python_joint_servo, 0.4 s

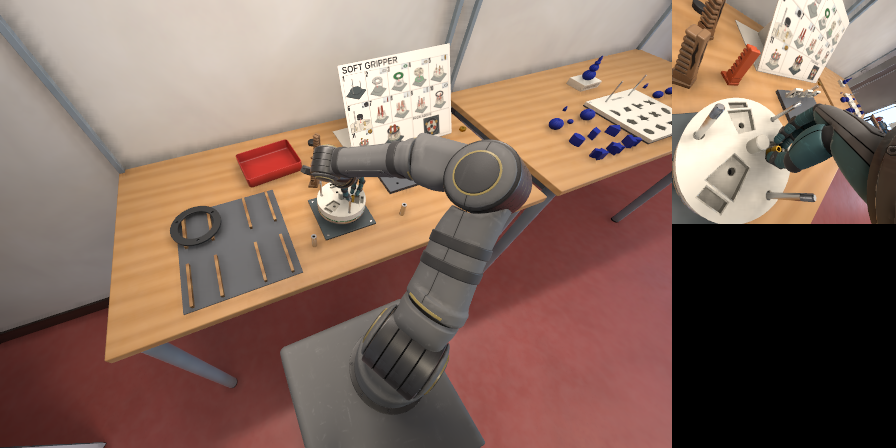R joints 62 44 72 114 -89 70 109, 486 -112 83, -3 -2 -100, 50 -87 1, 15, tips 13 25 105, 18 50 104, 3 54 106. Torso joints 524. Base. Camera 8 130 664, 55 -22 -80, -38 -93 0
arm.servo_j([1.088, 0.762, 1.252, 1.986, -1.549, 1.222, 1.898])
arm.gripper.move(0.015)
arm.move_thumb(0.013, 0.025, 0.105)
arm.move_index(0.018, 0.050, 0.104)
arm.move_middle(0.003, 0.054, 0.106)
torso.move(0.524)
base.move(0.000, 0.000, 0.000)

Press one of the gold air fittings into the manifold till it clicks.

arm.servo_j([1.146, 0.735, 1.294, 2.013, -1.535, 1.184, 1.907])
arm.gripper.move(0.014)
arm.move_thumb(0.013, 0.026, 0.105)
arm.move_index(0.018, 0.052, 0.105)
